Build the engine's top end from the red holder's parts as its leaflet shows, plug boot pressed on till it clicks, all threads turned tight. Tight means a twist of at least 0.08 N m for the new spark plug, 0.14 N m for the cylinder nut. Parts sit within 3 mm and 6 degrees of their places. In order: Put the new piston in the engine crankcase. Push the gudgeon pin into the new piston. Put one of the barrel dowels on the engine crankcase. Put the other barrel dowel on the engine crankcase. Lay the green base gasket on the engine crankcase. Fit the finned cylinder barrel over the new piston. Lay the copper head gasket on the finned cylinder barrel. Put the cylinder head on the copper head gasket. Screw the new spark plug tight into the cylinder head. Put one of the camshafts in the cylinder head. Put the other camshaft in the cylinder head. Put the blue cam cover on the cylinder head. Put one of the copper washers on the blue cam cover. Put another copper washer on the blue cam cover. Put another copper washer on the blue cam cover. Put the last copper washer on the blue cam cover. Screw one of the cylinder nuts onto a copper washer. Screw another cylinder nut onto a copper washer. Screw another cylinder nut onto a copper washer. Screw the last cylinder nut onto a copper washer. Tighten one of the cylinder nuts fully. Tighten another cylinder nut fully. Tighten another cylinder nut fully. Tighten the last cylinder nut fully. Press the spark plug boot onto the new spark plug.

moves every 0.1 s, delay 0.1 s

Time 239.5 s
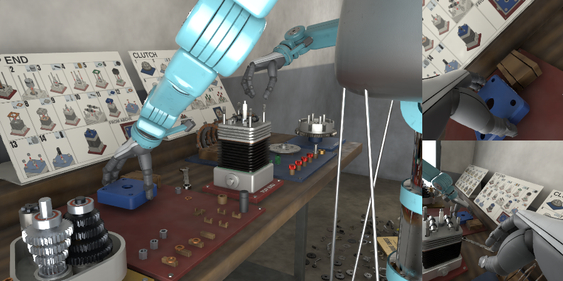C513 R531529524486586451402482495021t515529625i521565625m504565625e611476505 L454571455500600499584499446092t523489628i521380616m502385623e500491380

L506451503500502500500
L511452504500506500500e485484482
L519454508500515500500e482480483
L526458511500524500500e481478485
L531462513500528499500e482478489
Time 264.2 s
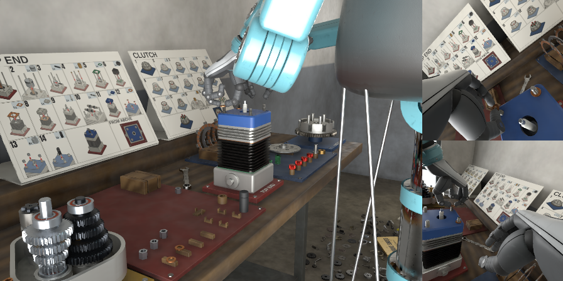C513 R531529524486586451402481495021t515529625i521565625m504565625e611476505 L504533480500600500592500460003t517467607i518442608m506456566e519501399

L500500500
L500499500
L500496500
L500495500
hold
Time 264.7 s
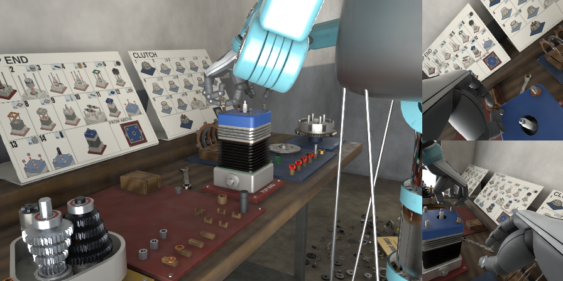C513 R531529524486586451402481495021t515529625i521565625m504565625e611476505 L504532480500600500592500460003t517467607i518442608m506456565e519501399

hold
hold
L500501500
L501503500
L501505500
L501506500
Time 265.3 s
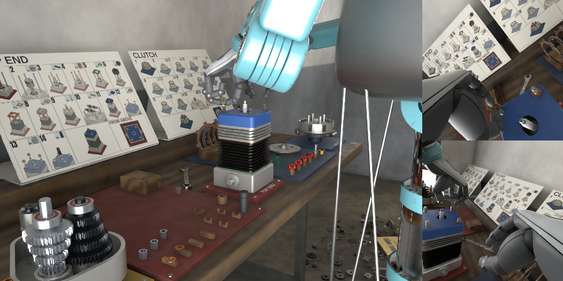C513 R531529524486586451402481495021t515529625i521565625m504565625e611476505 L504533480500600500592500460003t517467607i518442608m506456565e520501399

L500506499
L500506499
L500506500
L500506500
L500504500
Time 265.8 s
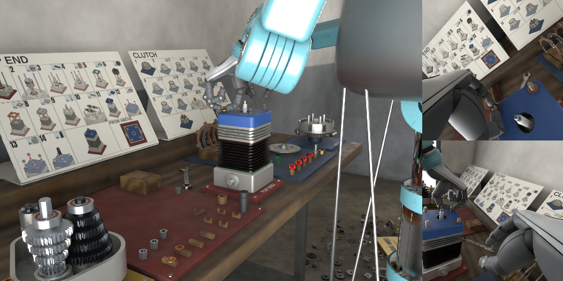C513 R531529524486586451402481495021t515529625i521565625m504565625e611476505 L504536480500600500592500460003t517467607i518442608m506456565e520501398

hold
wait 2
Lt500498499i500502499
Lt500499500i500501500
Lt500501500i500499500
Lt500502500i500498500
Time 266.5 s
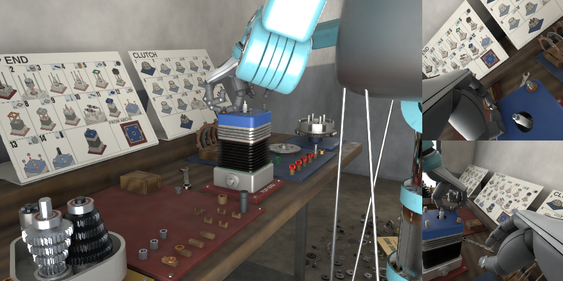C513 R531529524486586451402481495021t515529625i521565625m504565625e611476505 L504537480500600500592500460003t517467607i518442608m506456565e520501398

Lt500503501i500497500
Lt500503500i499496500m500501503
Lm500501506
Lm500500506
Li500499500m500500505
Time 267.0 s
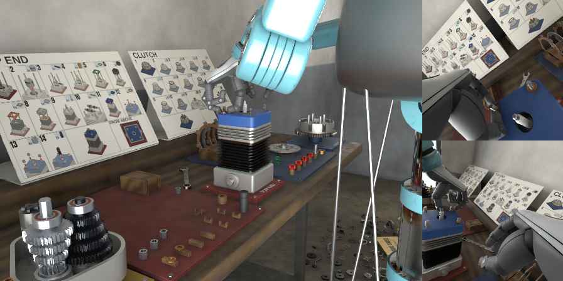C513 R531529524486586451402481495021t515529625i521565625m504565625e611476505 L504537480500600500592500460008t517470607i518437608m506457569e520501398

Lm500500502
L500493500m500500502
L500481500m500500502
L497478490500501500500
L492486471500503500500
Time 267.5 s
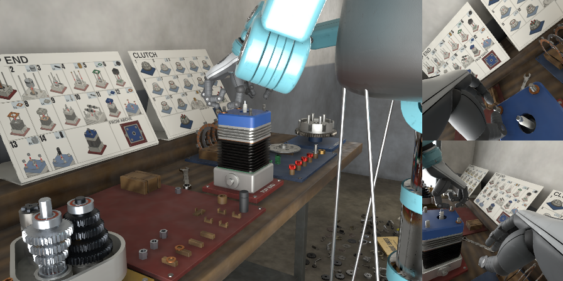C513 R531529524486586451402481495021t515529625i521565625m504565625e611476505 L504531479500600500592500460009t517470607i518437608m506457574e519501397

L489497457500505500500
L487507452500505500500e484494446
L487517453500505500500
L488524456500505500500
L489528457499505500500
